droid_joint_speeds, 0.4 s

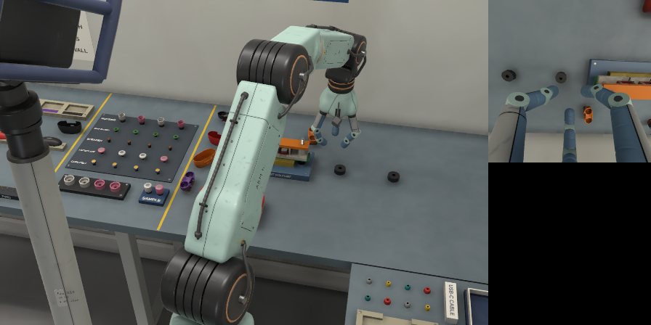R joints 36 35 73 8 64 -82, 469 -341 113, 0 1 -100, 73 68 1, 40, tips 0 -28 147, 24 14 147, -24 14 147. Torso joints 192. Base. Camera -628 -8 1002, 76 -7 -65, -12 -99 -2

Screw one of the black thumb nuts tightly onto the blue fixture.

[0.05, 0.17, 0.04, 0.01, -0.20, -0.78, 0.71, 0.000, 0.000, 0.000, 0.000, 0.000, 0.000, 0.000, 0.000, 0.000, 0.000, 0.000, 0.000, 0.000]
